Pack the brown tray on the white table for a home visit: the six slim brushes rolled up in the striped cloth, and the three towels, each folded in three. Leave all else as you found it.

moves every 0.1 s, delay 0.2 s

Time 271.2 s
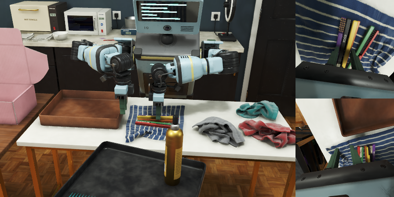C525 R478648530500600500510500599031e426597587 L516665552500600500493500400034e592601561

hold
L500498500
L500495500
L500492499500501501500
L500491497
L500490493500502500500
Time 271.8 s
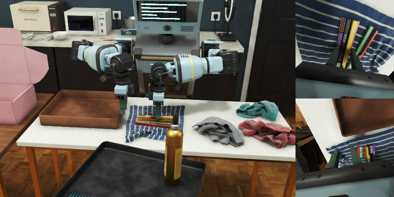C525 R478648530500600500510500599031e426597587 L516663552500600500492500400034e592601561

L499491489500503499500
L498494485500505500500
L498497482500506500500e494500500
L498499482500506500500e494501500
L498499484500505500500e494501500
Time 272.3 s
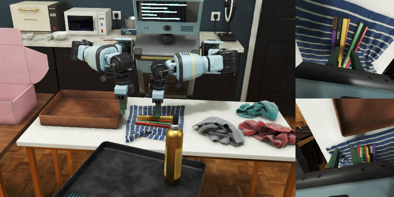C525 R478648530500600500510500599031e426597587 L515659546500600500486500401034e591600561

L499500488500503500500
L500500492500502500500
hold
hold
hold
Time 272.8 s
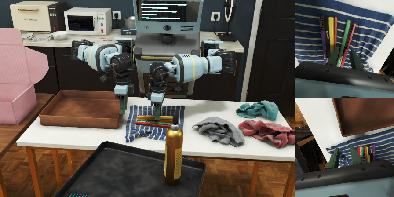C525 R478648530500600500510500599031e426597587 L515659540500600501479501402034e589601561

L501501499
L503502499
L506504499
L508506499500500500503
L508509498
L507511498
